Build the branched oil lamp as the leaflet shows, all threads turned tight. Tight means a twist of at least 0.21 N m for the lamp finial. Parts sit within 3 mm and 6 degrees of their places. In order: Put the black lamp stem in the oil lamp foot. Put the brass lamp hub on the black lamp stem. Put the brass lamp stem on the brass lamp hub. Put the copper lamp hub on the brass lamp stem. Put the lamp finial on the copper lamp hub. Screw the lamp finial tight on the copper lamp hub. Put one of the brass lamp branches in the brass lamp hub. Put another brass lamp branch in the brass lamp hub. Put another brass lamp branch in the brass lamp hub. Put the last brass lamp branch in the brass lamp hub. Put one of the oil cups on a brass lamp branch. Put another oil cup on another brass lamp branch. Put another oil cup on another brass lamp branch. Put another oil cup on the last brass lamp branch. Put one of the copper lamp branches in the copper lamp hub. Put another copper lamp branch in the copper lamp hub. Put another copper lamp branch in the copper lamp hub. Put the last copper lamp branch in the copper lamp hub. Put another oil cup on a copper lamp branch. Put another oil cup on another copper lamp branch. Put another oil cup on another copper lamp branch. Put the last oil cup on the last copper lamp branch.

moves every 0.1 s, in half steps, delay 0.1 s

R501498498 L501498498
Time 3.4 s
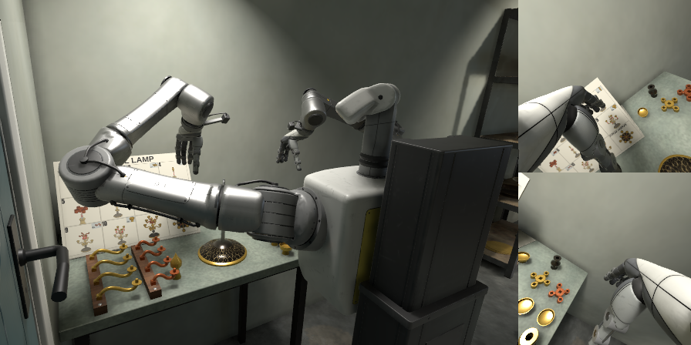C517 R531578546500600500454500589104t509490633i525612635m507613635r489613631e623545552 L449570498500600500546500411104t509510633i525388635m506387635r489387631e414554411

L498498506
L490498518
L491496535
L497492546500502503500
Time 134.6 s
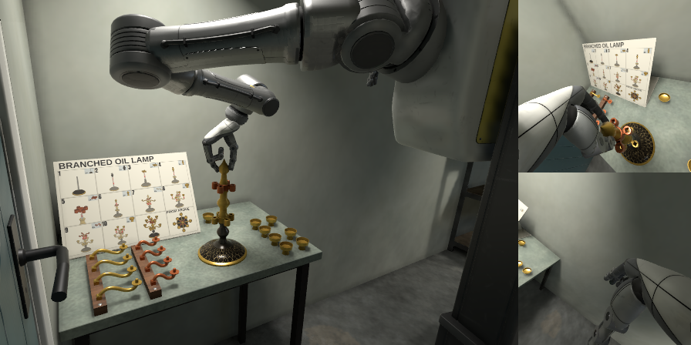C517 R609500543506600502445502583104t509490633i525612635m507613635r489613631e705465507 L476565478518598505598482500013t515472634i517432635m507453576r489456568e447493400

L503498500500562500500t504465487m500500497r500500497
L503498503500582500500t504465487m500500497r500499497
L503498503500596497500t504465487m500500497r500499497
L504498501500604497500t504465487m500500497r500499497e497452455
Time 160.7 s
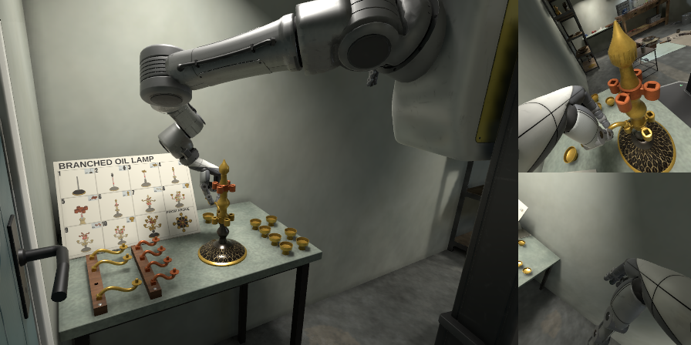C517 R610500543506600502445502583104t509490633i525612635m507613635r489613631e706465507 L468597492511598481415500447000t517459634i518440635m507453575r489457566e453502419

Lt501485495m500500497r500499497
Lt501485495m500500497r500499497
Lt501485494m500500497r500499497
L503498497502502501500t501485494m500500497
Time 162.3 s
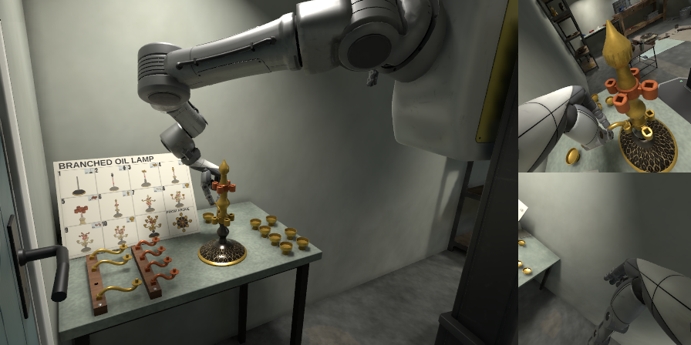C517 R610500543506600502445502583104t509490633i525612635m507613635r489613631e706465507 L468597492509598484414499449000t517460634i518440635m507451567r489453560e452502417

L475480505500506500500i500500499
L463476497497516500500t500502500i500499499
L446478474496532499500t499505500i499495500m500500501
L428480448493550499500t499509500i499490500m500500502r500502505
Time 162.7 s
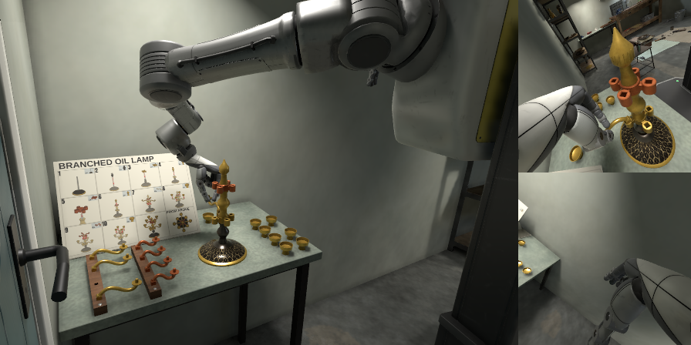C517 R610500543506600502445502583104t509490633i525612635m507613635r489613631e706464507 L462594492508598482411499455000t517461633i518438635m507452567r489453560e453501421

L418488420493564499500t499508501m500501507
L418496399492572501500i499494500m500503507r500501506e509506526
L425510382490574502500m500501508r500501506
L433518373489574504500m500499504r500501505
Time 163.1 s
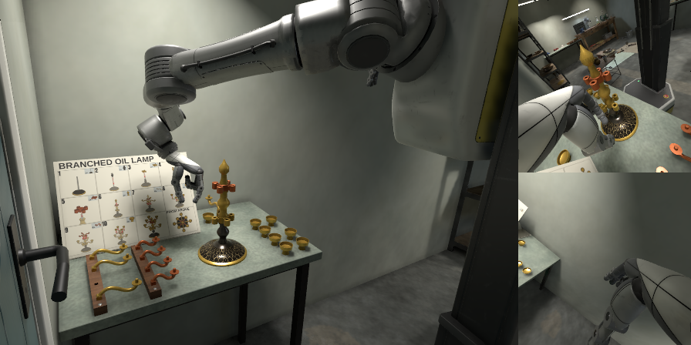C517 R609500543506600502445502583104t509490633i525612635m507613635r489613631e706465507 L447592478501597478400499492013t515470634i517429635m507453573r489455565e454502423

L444530366488570505500m500499504r500501504
L453536366489568506500r500501502
L463546364491566508500e484498449
L470552365491566508500m499500502
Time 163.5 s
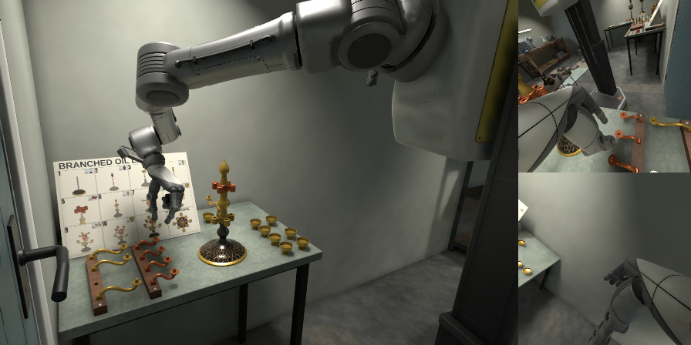C517 R610500543506600502445502583104t509490633i525612635m507613635r489613631e706465507 L434598452486596475408497540014t515470634i517428635m507453579r489456571e451502415

L476556373493562508500
L481558388495556506500
L486554413496546505500
L491546444498536506500
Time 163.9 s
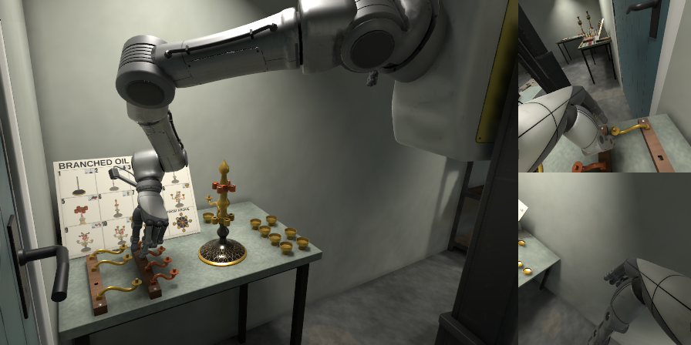C517 R610500543506600502445502583104t509490633i525612635m507613635r489613631e706465507 L428610427472594480434496575013t515470634i517428635m506453580r489457571e449501402

L495530469499524504500
hold
hold
hold
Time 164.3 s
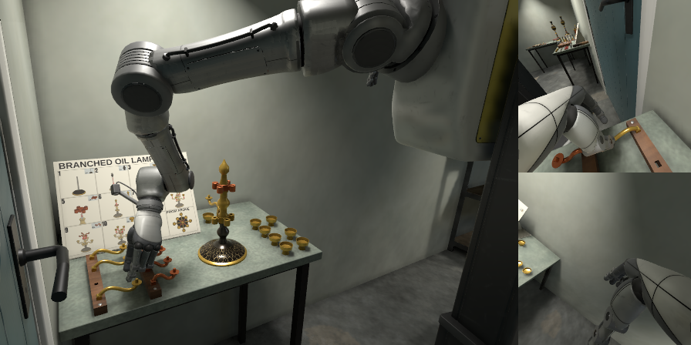C517 R609500543506600502445502583104t509490633i525612635m507613635r489613631e706465507 L426617420466593484449496586013t515470634i517428635m506453580r489457571e449504399

L501498498
L494508495t501496500i500502500
L481524489i500504500
L473532485
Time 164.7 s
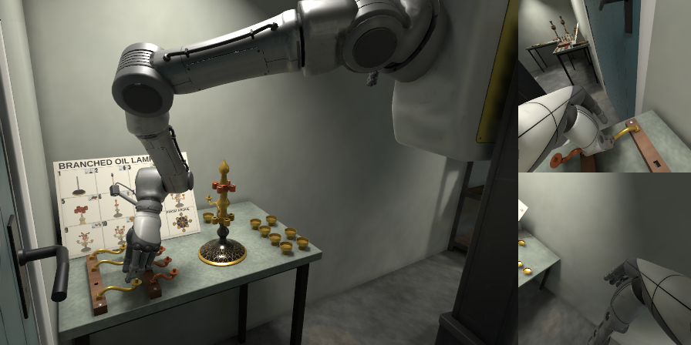C517 R610500543506600502445502583104t509490633i525612635m507613635r489613631e706465507 L425618419466593484448496586011t515468634i517429635m506453580r489457571e449504399

L473532485502500501500i500501500
L481524489t500494499i500504499m500500499r500500499
L490514494t500499500i500501500m501500500r500500501
L495506496t500499500i500502500r500500501
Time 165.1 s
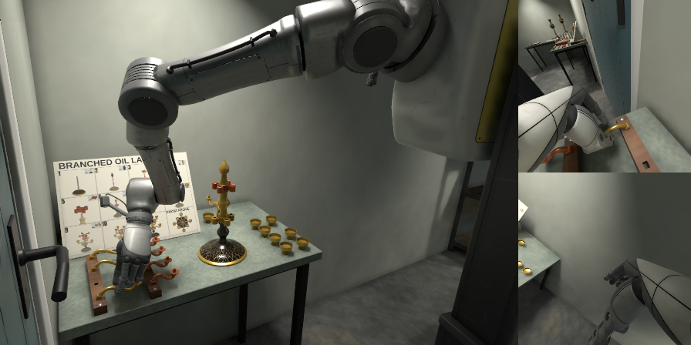C517 R609500543506600502445502583104t509490633i525612635m507613635r489613631e706465507 L419624417466593484448496585005t516464634i517432635m506453580r489457571e451510400

L500500497t500496499i500505499m500500499r500500499
Lt500502500i500501500m499500500r500500499
hold
Lm500500501r500500501
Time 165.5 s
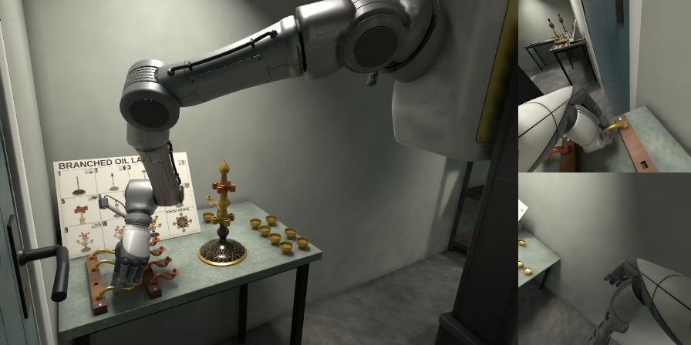C517 R610500543506600502445502583104t509490633i525612635m507613635r489613631e706465507 L419625417466593484448495586003t516463634i517435635m507453579r489457571e451511400

Lt501497501i500501501
Li500503500
Lt501495500i500504500
Lt501494500i500505500
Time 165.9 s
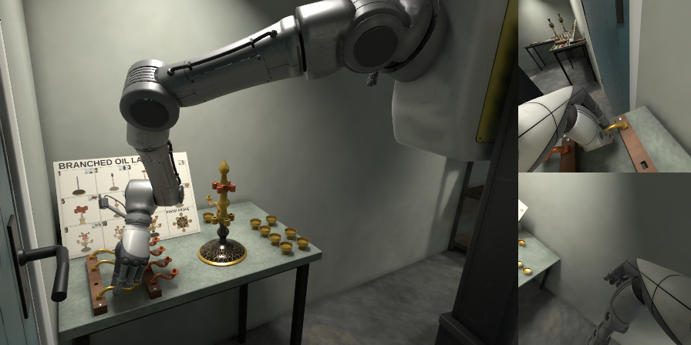C517 R609500543506600502445502583104t509490633i525612635m507613635r489613631e706465507 L419625417466593484448495586002t516462635i517436635m507453580r489457571e451511400

Lt501494500i500504500
Lt500499500i501505500
Lt501494498i501506498m500500499r500500499
Lt501487495i502512495m500500497r500500497
Lt502481493i503516493m500500496
